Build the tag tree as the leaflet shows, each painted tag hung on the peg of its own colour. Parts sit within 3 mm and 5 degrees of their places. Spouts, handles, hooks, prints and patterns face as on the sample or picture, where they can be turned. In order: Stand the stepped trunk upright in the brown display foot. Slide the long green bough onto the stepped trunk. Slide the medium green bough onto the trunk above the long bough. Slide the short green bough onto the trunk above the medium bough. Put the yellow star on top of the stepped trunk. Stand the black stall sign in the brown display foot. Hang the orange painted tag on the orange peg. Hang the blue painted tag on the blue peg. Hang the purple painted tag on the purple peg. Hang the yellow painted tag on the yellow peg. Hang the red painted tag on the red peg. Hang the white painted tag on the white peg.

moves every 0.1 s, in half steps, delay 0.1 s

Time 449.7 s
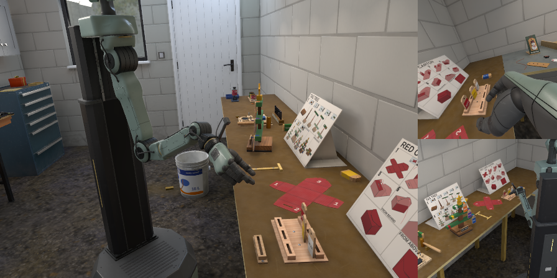C518 R529613485577562487483500401028t519523649i519588650m508553590r487548580e423614574

R541526400
R545530402
R547532409
R549534417500500503500
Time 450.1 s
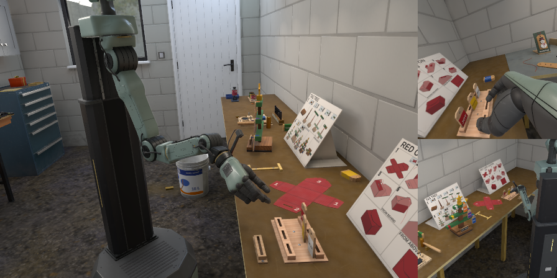C518 R539619464577563487484500401028t519523649i519588650m508553590r487548580e435608560

R548532429
R545530439
R537524455
R524514473
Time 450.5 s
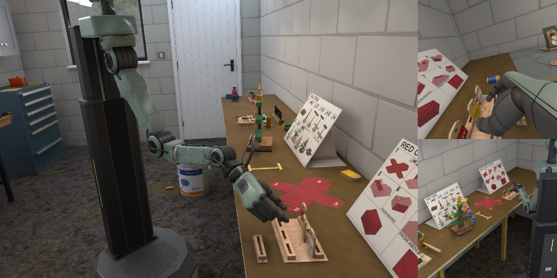C518 R549626449576564488485500401028t519523649i519588650m508553590r487548580e445599548

R512508486
hold
R501500498
hold
hold
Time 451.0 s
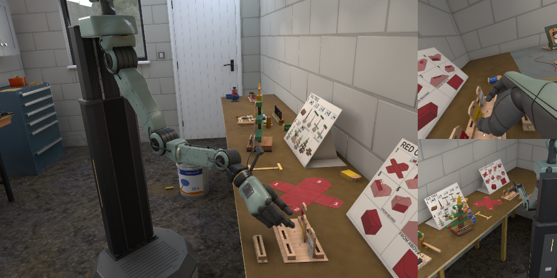C518 R551628446576564488484500401028t519523649i519588650m508553590r487548580e448595544

R503504500
R508506499
R518512495
R526520494
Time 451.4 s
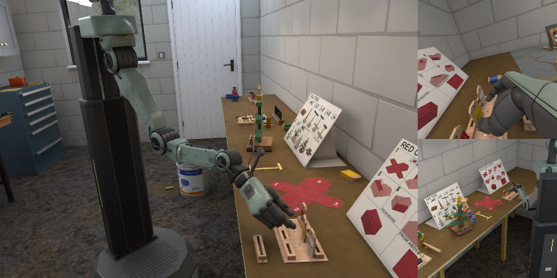C518 R552629446576564488484500401028t519523649i519588650m508553590r487548580e449595544

R532526493500500503500
R532528493
R525522496500500500500
R516514499
